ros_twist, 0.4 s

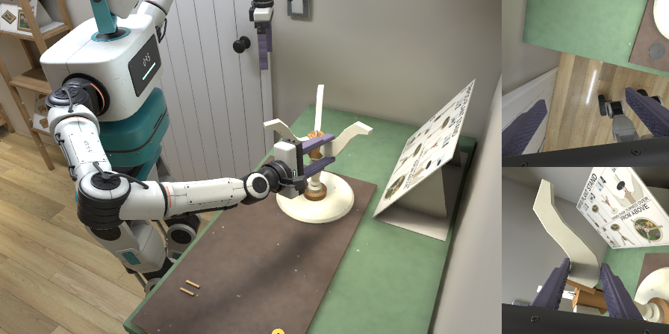R 632 -139 1044, 64 76 -13, 6 -22 -97, 48. L 432 297 1098, 0 0 -100, 0 -100 0, 128. Base. Camera 598 -972 1652, -15 77 -62, 99 14 -8

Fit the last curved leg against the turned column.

right_twist: {linear: {x: 0.017, y: 0.090, z: 0.075}, angular: {x: 0.12, y: -0.30, z: 0.26}}
right_gripper: {position: 0.038}
left_twist: {linear: {x: 0.000, y: 0.000, z: 0.000}, angular: {x: 0.00, y: 0.00, z: 0.00}}
left_gripper: {position: 0.128}
cmd_vel: {linear: {x: 0.000, y: 0.000}, angular: {z: 0.000}}
